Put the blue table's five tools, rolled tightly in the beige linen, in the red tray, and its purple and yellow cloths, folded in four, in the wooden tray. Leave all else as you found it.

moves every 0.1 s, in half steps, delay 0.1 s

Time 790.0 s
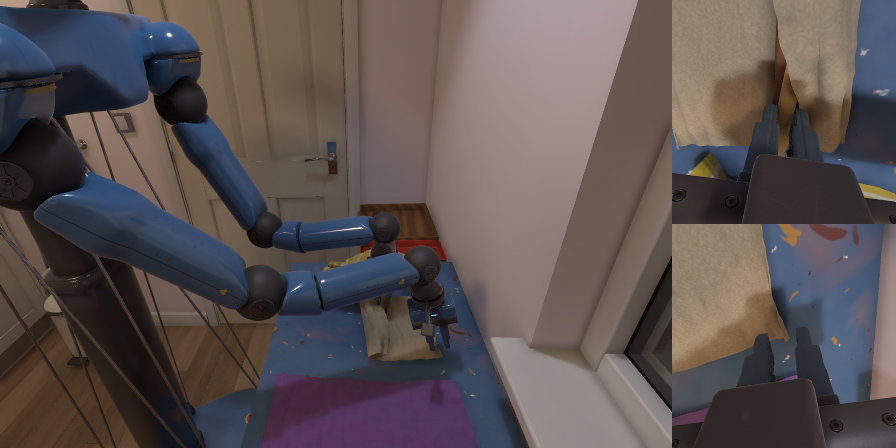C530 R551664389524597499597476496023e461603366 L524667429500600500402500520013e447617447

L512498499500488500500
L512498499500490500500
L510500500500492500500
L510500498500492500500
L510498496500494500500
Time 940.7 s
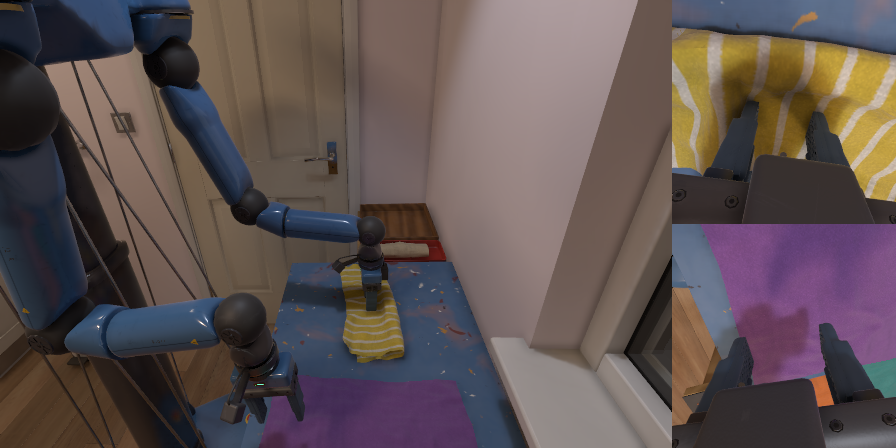C530 R469653341514599499599486495061e382604351 L515672435500600500502500400044e438601450

L500474498500500500503
L500474496
L499474488
L501474474
L502474456
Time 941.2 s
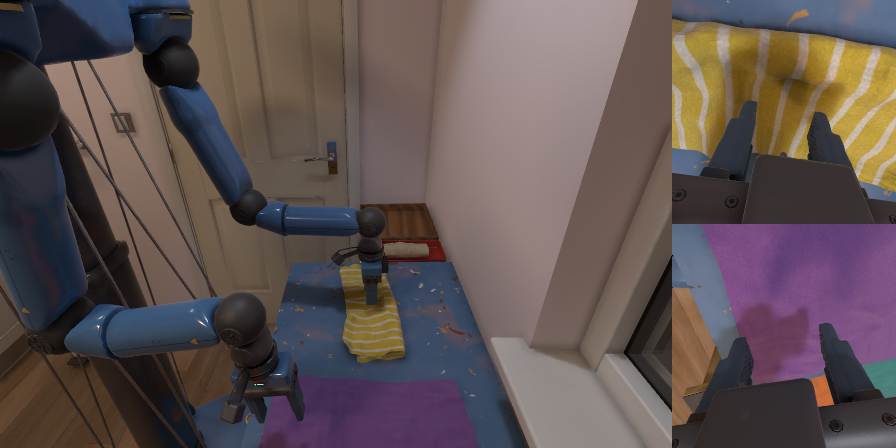C530 R469653341514599499599486495061e382604351 L515664431500600500502500400047e437601449

L503474438500500500497
L501474424
L501474422
L500484450500500500500
hold
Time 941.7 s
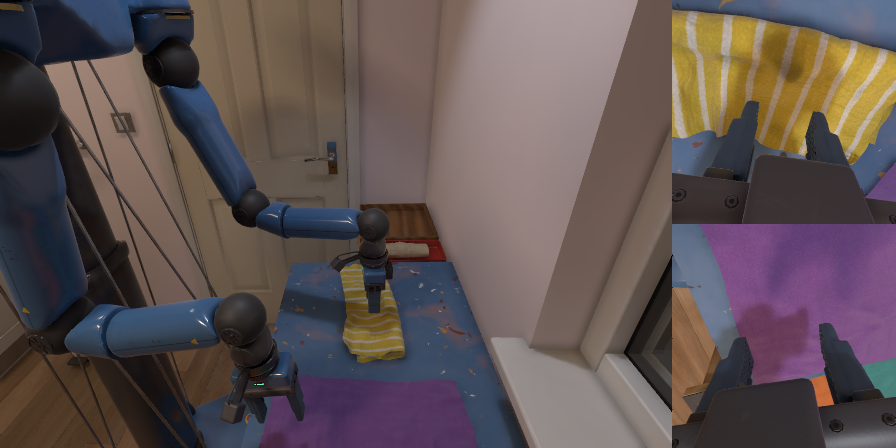C530 R469653341514599499599486495061e382604351 L516657414500600500502500400044e441599443

L500500500
hold
hold
hold
hold
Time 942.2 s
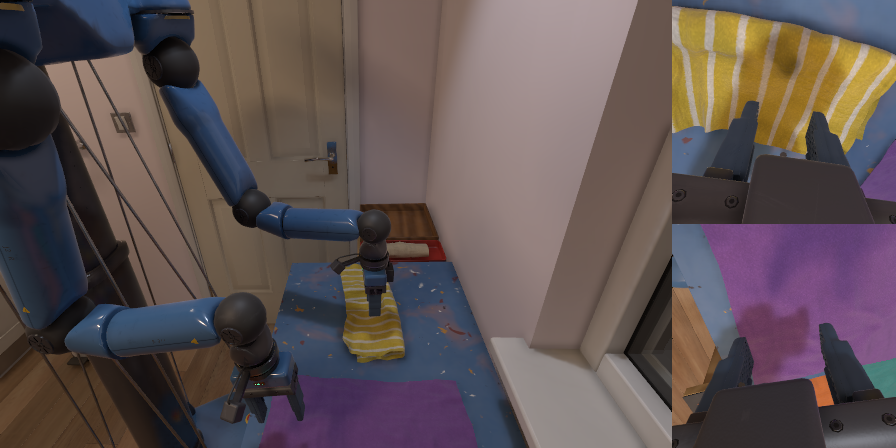C530 R469653341514599499599486495061e382604351 L516657414500600500502500400044e441599443

L495504466504500500500
L491512434506500500500
L491514426508500500500
L491512434508498500500
L492512448506498500500
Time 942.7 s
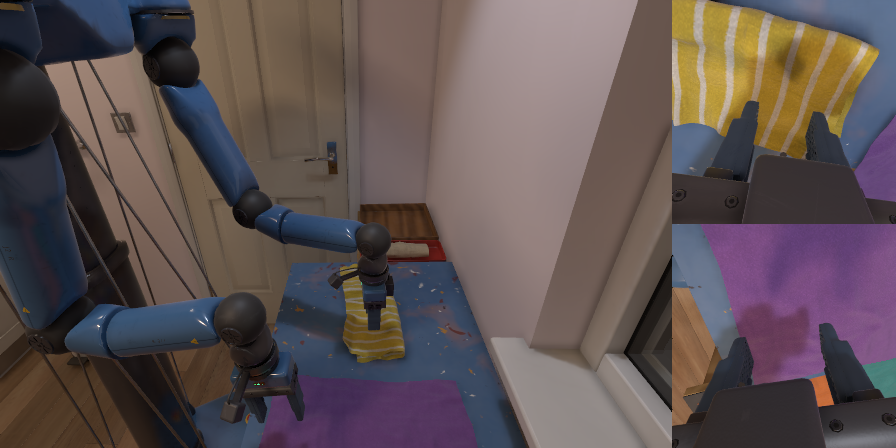C530 R469653341514599499599486495061e382604351 L514660400500600505503505400044e444596435

L494514462506500500500
L497512472
L497512480502500500500
L499514484
L499514488
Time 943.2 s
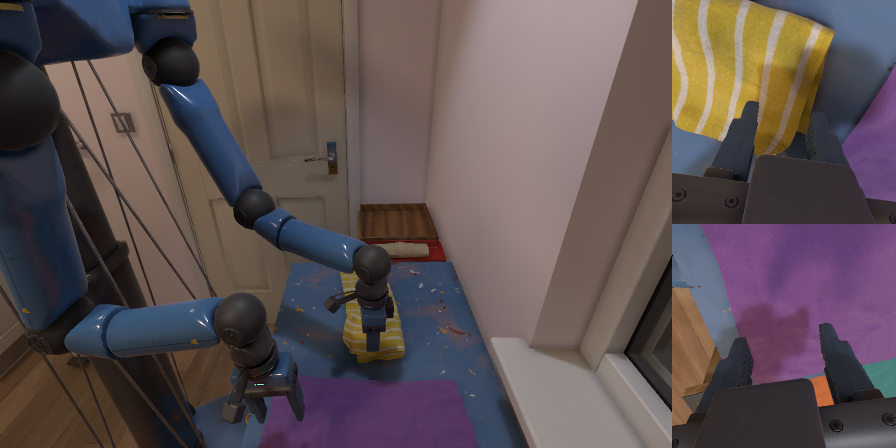C530 R469653341514599499599486495061e382604351 L513664391500600509503509400044e447593430

L500514492502500500500
L500514494
hold
hold
R500498500 L498500500
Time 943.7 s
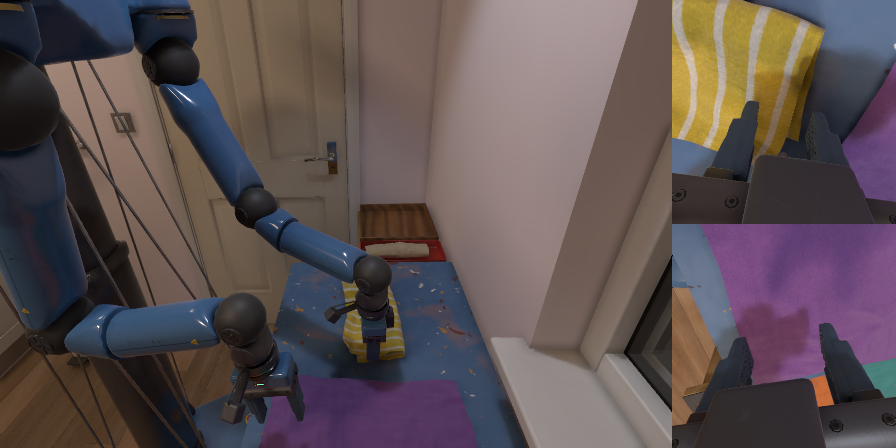C530 R469653341514599499599486495061e382604351 L513667390500599511503510401044e448592428

hold
L500502500
L500508500
L500516500
L500518500
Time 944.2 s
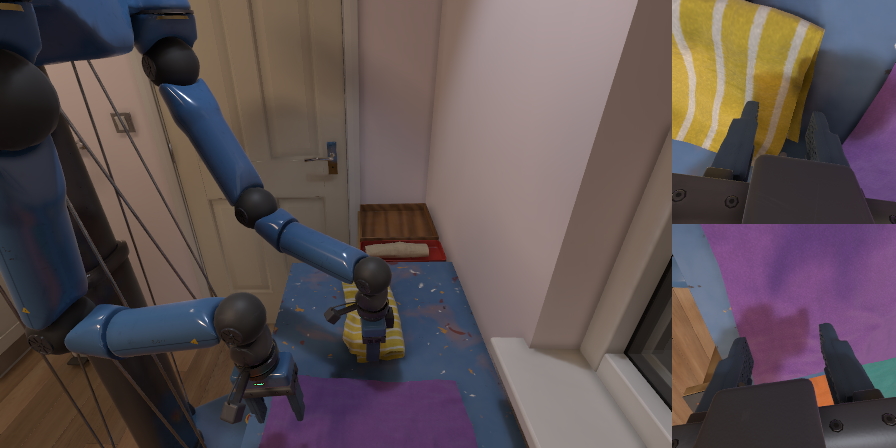C530 R469652341514599499599486495061e382604351 L512668390500599510503510401044e449591428

L500514500
L500510500
L500510498
L500508500
L498506500
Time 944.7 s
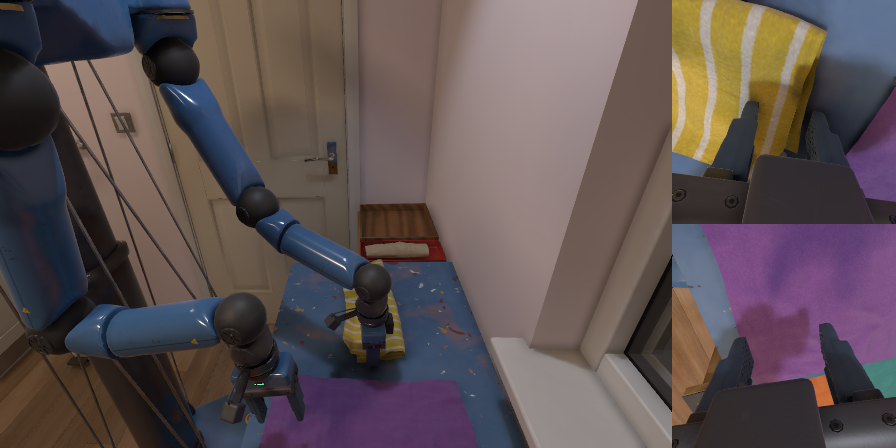C530 R469652341514599499599486495061e382604351 L513672390500599510503510401044e450591427

L500504500
L500504500
hold
L500504500500500500495
L500504500502500500500
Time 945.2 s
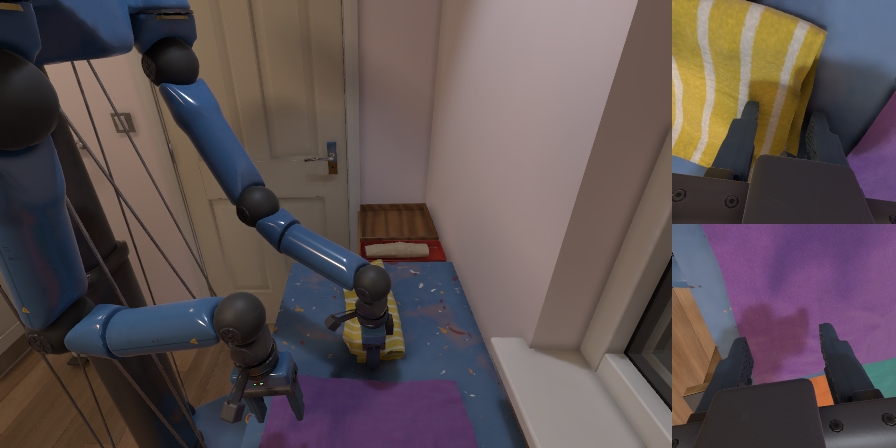C530 R469652341514599499599486495061e382604351 L513673390500599510503510401044e450590427

L500504502504500500494
L498506504
L498506506504500500494
L498506508
L498506510504500500494
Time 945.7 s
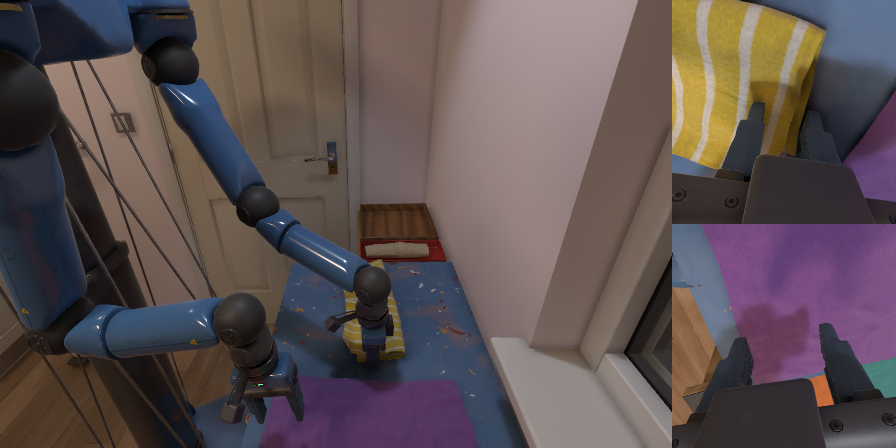C530 R469652340514599499599486495061e382604351 L513673390500599512503512401034e450590426

L499506512
L499506514506500500494
L499506514
L499506512506500502494
L499506512
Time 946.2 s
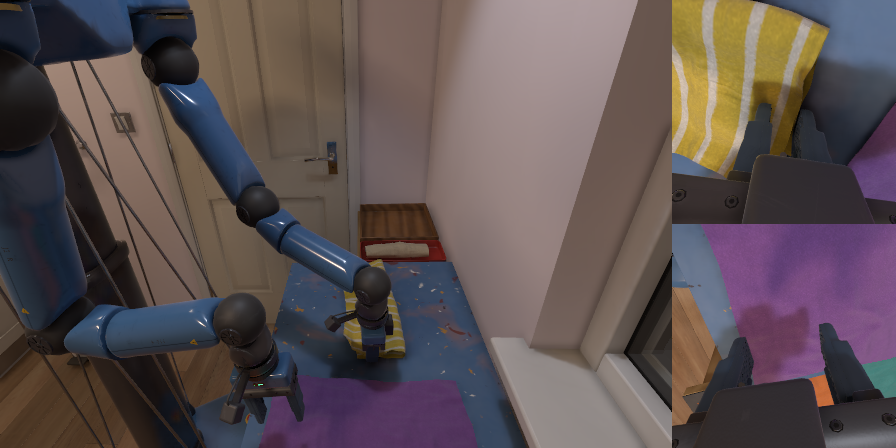C530 R469652341514599499599486495061e382604351 L513673391500599514503514401018e451590426

L499504512506500500494
L499506514506500500500
L499504512506500500497
L499506512506500500500
L500504510506500500497
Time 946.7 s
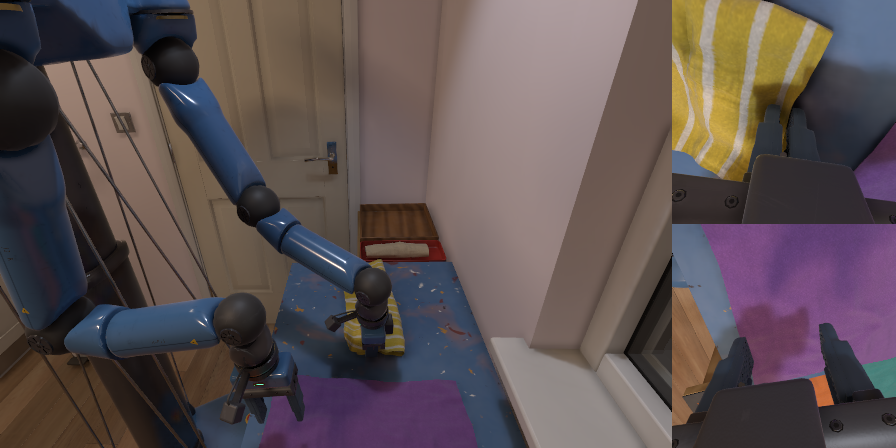C530 R469652341514599499599486495061e382604351 L512673393500598518503518402009e451590426

L501506512
L498506508504500500500
L498506506506500500500
L500506506504500502497
L500506506502500502504
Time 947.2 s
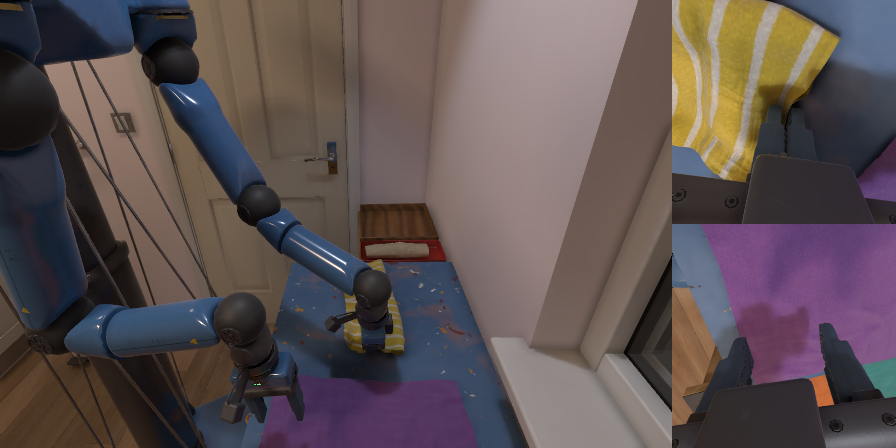C530 R469652341514599499599486495061e382604351 L513672394499597522503522403004e452588425

L498510506500500500504
hold
hold
L500508504
hold
hold
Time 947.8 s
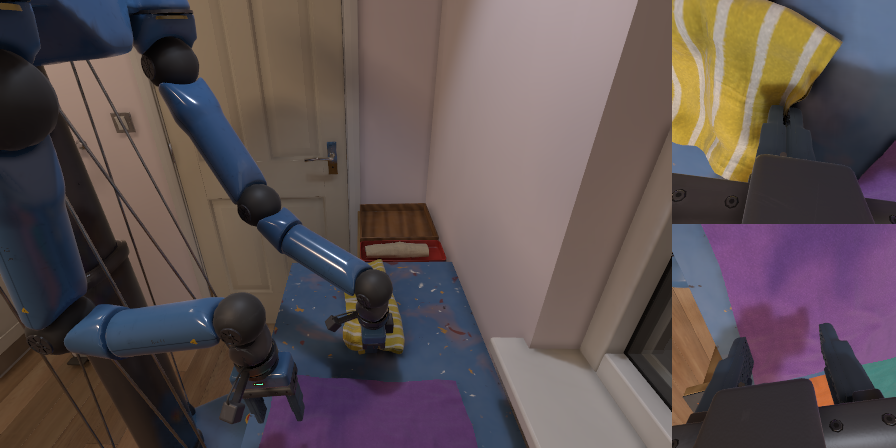C530 R469652341514599499599486495061e382604351 L512672394499597523503523403004e452588425

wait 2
L500498506498500500500
L498488510496500498500
L499484516494500498504
L499478518494500500500
L499472518494500500500
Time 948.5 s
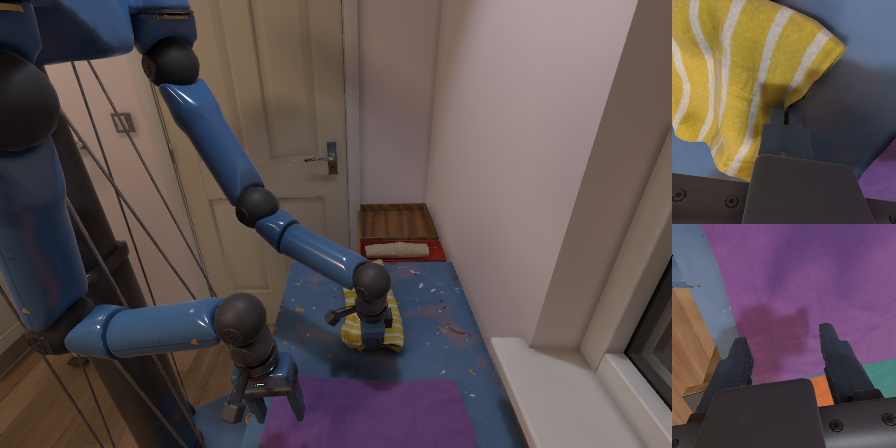C530 R469652341514599499599486495061e382604351 L512669397500598519503519402002e448593429

L497472522490500500500
L497472526488500501500
L499470528490500498500
L499468530488500499500
L497468530486498501500
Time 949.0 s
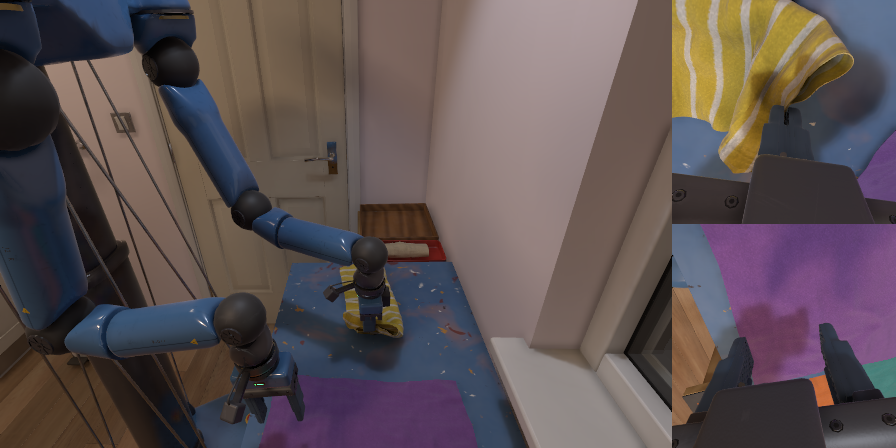C530 R469652341514599499599486495061e382604351 L512661404500600510503510401002e441598438

L497470530486498501500
L497470532486500501500
L497470534486500499500
L498470536486500499500
L498470540484500501500
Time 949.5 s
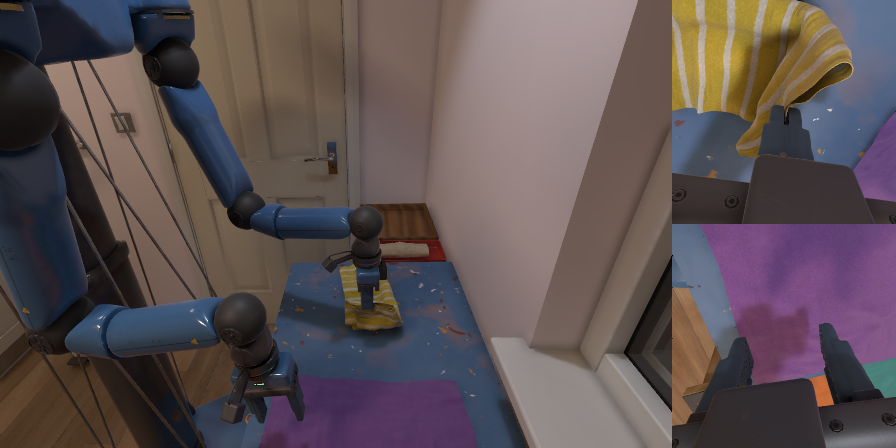C530 R469652341514599499599486495061e382604351 L511652413501600495504495400002e436601445

L498472542484500501500
L498474546484498499500
L498476548484498499500
L496480548484500501500
L496486548484500501500
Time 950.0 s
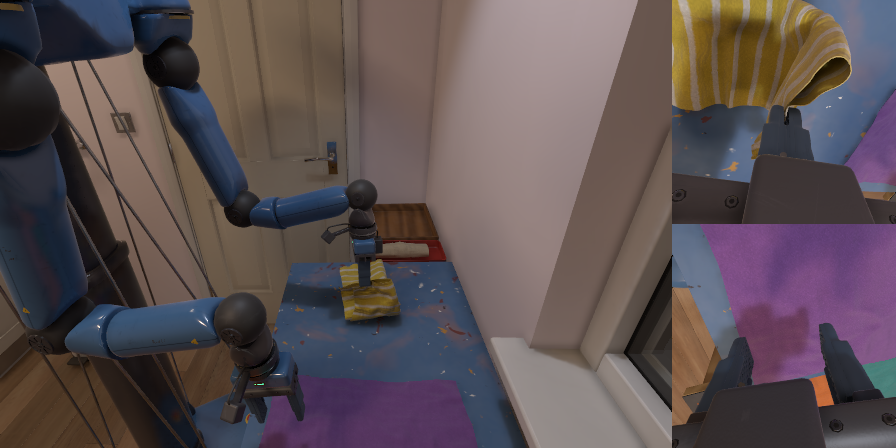C530 R469652341514599499599486495061e382604351 L511645425501598479505479402002e432603452

L496494548484498499500
L496500548484498499500
L498504548484500499500
L498506548484500499500
L496508548484500501500
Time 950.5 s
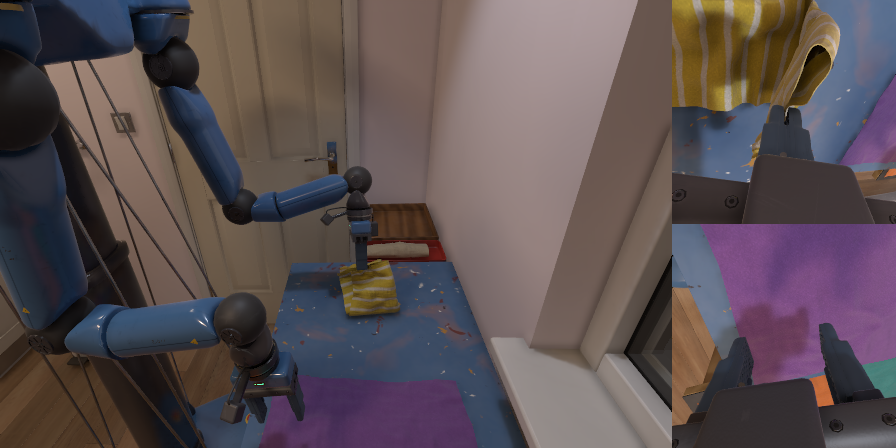C530 R469652341514599499599486495061e382604351 L510644440503593462505462407002e430604458

L496510548486500501500
L498514546486498499500
L498518544486498499500
L498522542488500499500
L498528540488500499500
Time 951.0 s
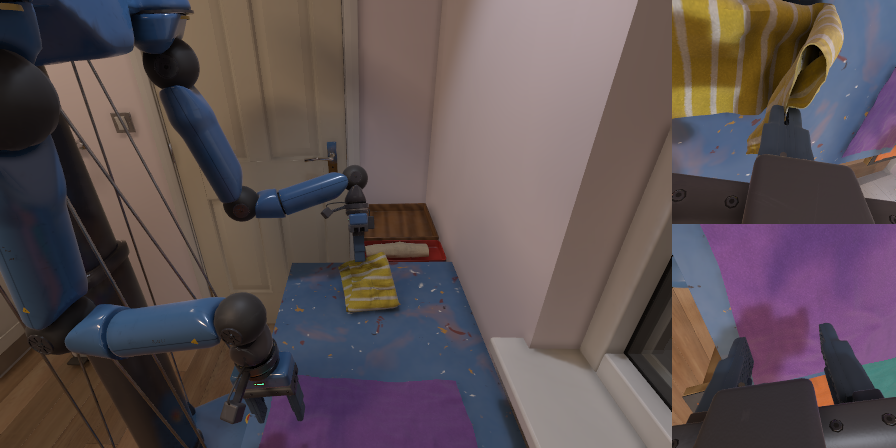C530 R469652341514599499599486495061e382604351 L509648452503587451505451413002e430604462

L498534538488500499500
L498534536488500501500
L499520522
hold
hold
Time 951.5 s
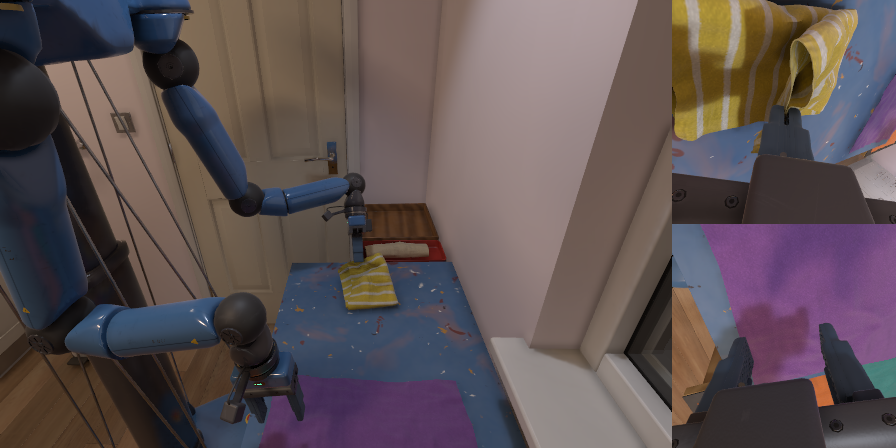C530 R469652341514599499599486495061e382604351 L509655460503582443505443418002e432603466

L498500498
hold
hold
hold
L499512516496500498500
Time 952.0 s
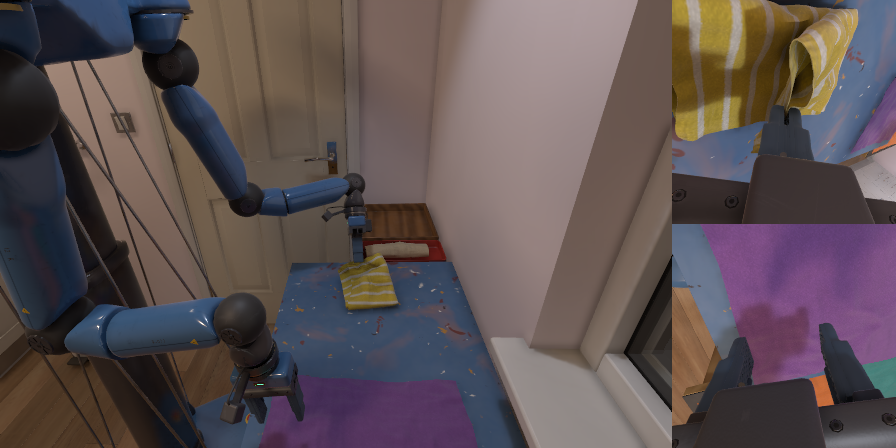C530 R469652341514599499599486495061e382604351 L508655460503582443505443418002e432603466

L499524530494500498500
L499526534494498500500
L499526532494498500500
R500500500 L499524526494500500500
L499522522496500500500
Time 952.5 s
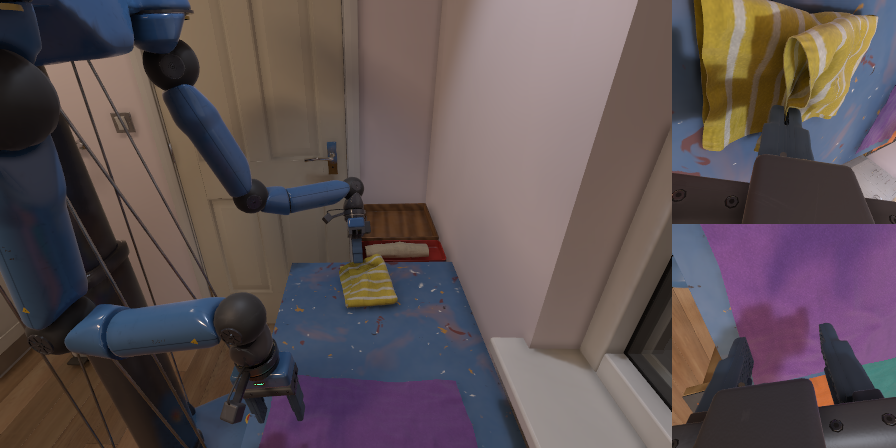C530 R469652341514599499599486495061e382604351 L508662468504579438505438422002e435601470

L499522520
L499522516
L501522514500500498500
L499520512
L498516510500500500500
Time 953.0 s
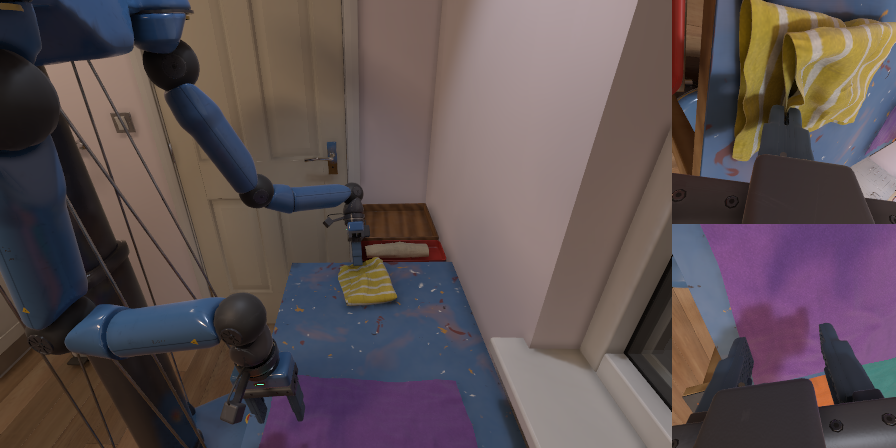C530 R469652341514599499599486495061e382604351 L508668473505578437505437423002e438600473

L500510508500500500510
L500502504500500500505
L500500502500500500507
L500498500
L500496500500500500508
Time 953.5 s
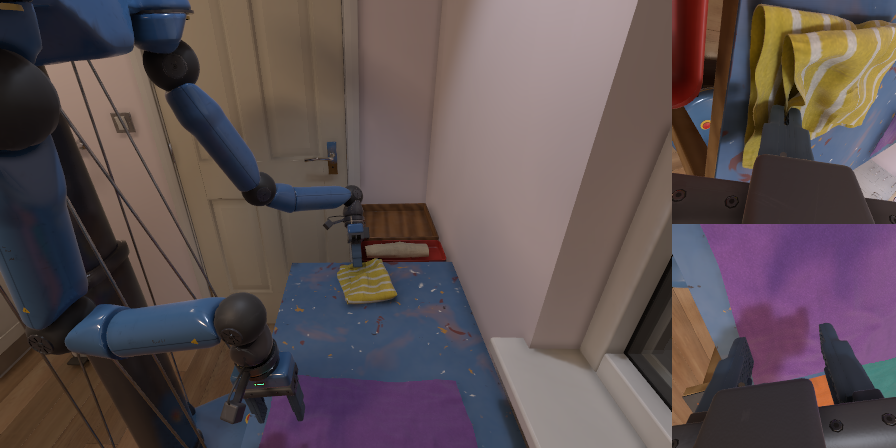C530 R469652341514599499599486495061e382604351 L508670474505577437505437423012e439599474

hold
L498498502
L498498506502500500500
L499498512504500500500
L499496516
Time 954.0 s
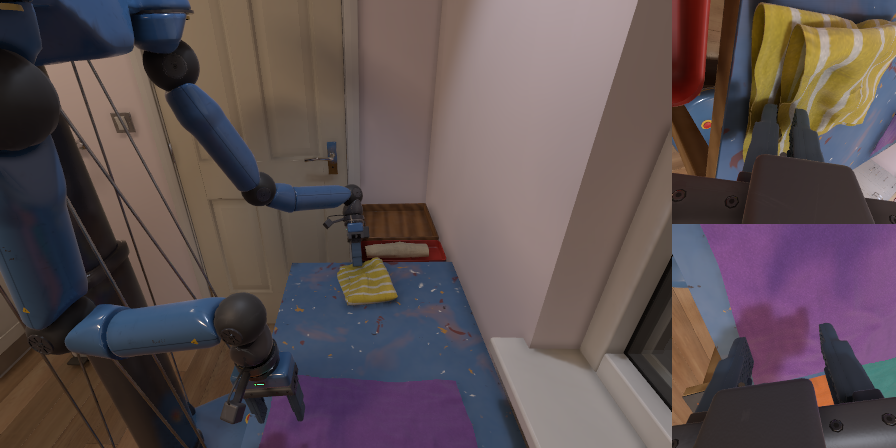C530 R469652341514599499599486495061e382604351 L508669476505578438505438422014e439599474

L499496520502500502504
L499498518504500502500
L501496512506500500515
L500494508512500499500
L500490506520500501510
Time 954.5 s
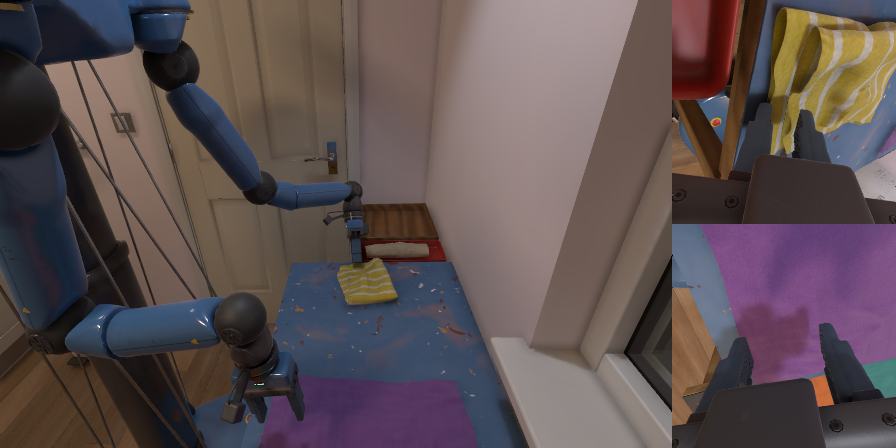C530 R469652341514599499599486495061e382604351 L508668480504582443505443418029e438599475

L498484502526500503500
L500478500526500503511
L500474496524500501500
L500474496522500501500
L500482498514500501500
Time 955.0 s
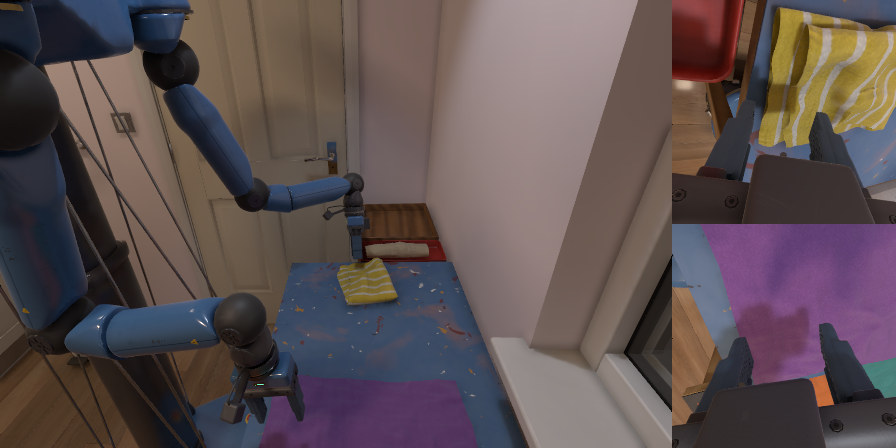C530 R469652341514599499599486495061e382604351 L508663480503592462506462408050e433602468

hold
hold
hold
L505492474508500500500
L510484446516500501500
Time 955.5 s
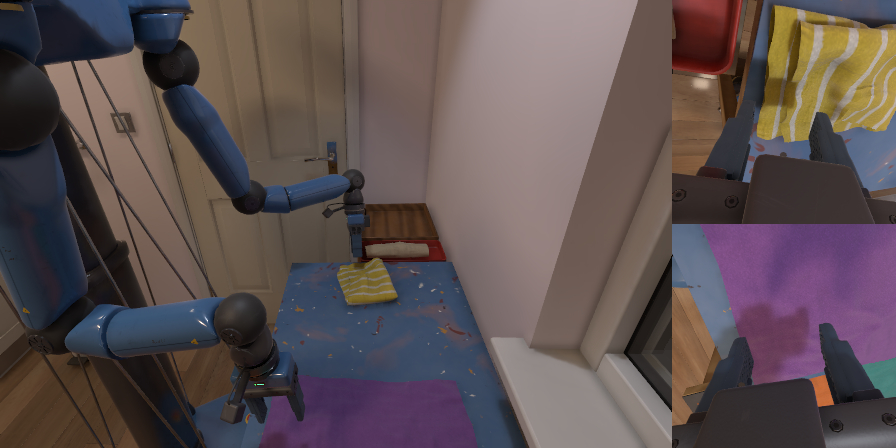C530 R469652341514599499599486495061e382604351 L508661477503595468506468405050e432603466

L511482435518500501500
L511484435518498501500
L511490437516498501500
L509494442516500501500
L509498442516500501500
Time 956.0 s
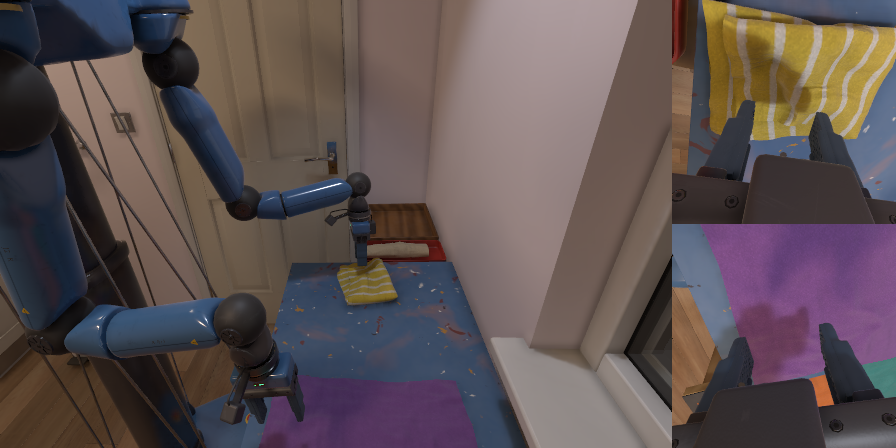C530 R469652341514599499599486495061e382604351 L511657460501599485507485401050e431603459

L511502441514500501500
L511504441512500501500
L509506440512500499500
L509508440512498499500
L510512444512498501500
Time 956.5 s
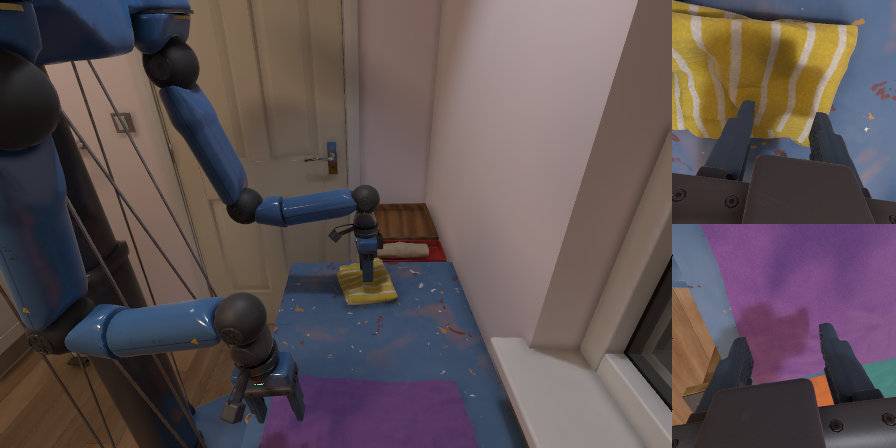C530 R469652341514599499599486495061e382604351 L514659445501600498508497400050e434602453

L510516444512500501500
L510516448512500501500
L507510468
hold
hold
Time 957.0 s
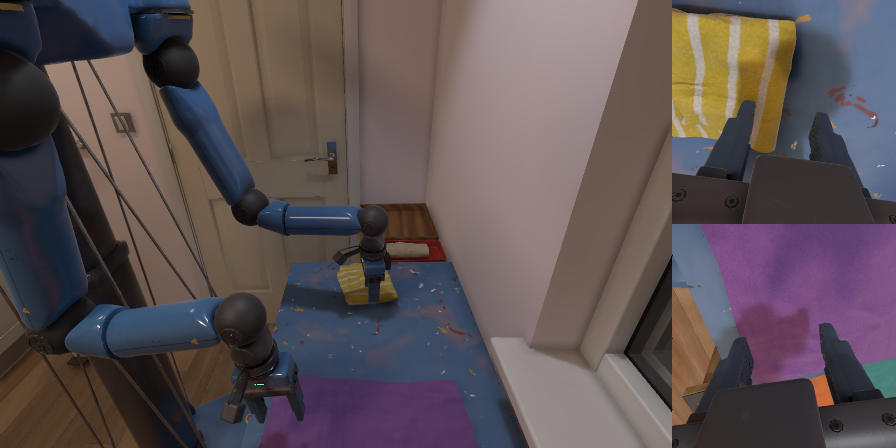C530 R469653341514599499599486495061e382604351 L516662432499600507509507401050e439601448

hold
hold
hold
L500510500502500500497
L498522500502500500496
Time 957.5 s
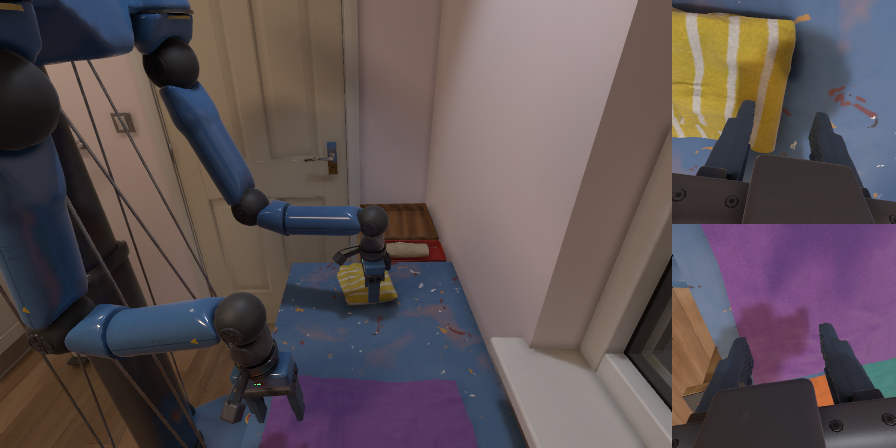C530 R469652341514599499599486495061e382604351 L516663433499600507509507401050e439601448

L498526500
L498522502502500500496
L500518502
L500516500
L500516500
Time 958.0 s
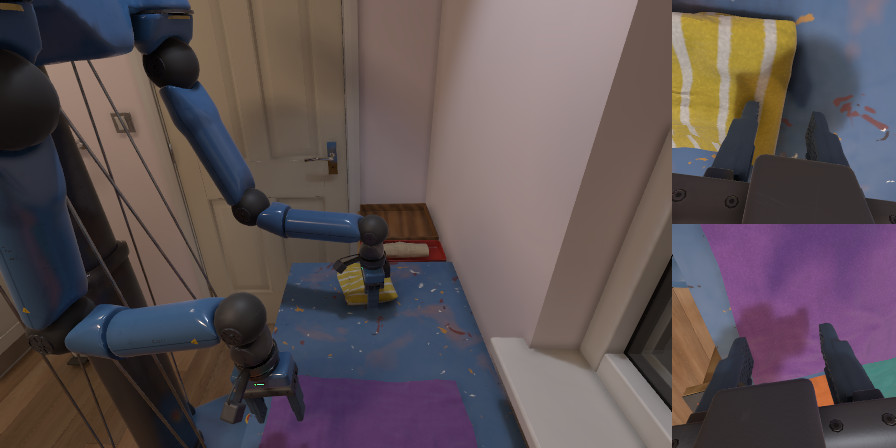C530 R469652341514599499599486495061e382604351 L516669433499600508509508401043e439600448

L500514500
L500512500
L500510500
L500508500
L500504500
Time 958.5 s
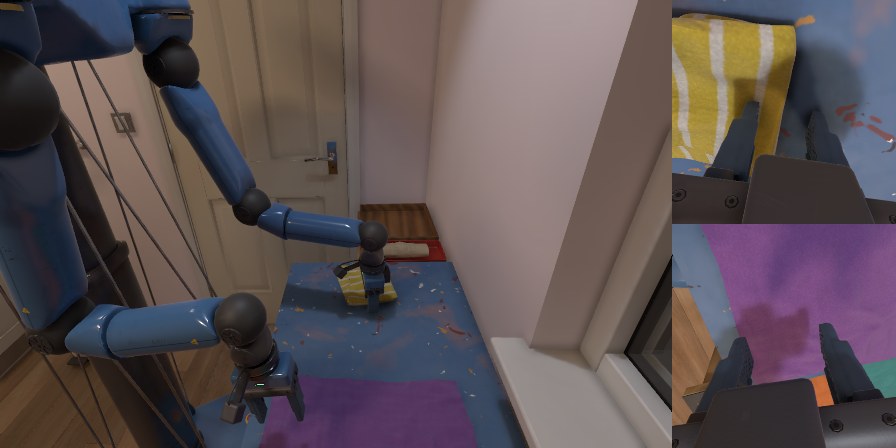C530 R469652341514599499599486495061e382604351 L516672433499600508509508401043e440600448

L500502500
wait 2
L498500500500500500494
L498500500502500500500
L500500502504500500500
L500500504506500500500
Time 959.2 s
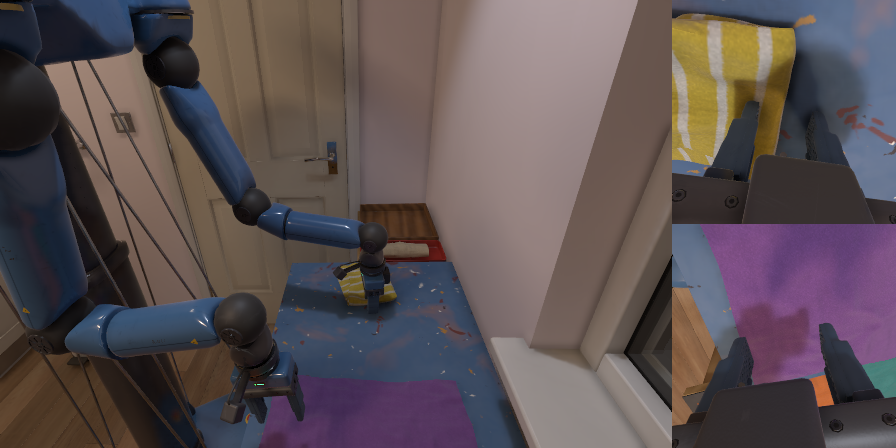C530 R469652341514599499599486495061e382604351 L516673433499600510509510401044e440600448

L500502506506500500500
L498502508504500502494
L498502510504500502500
L500502508506500500494
L500502508506500500500
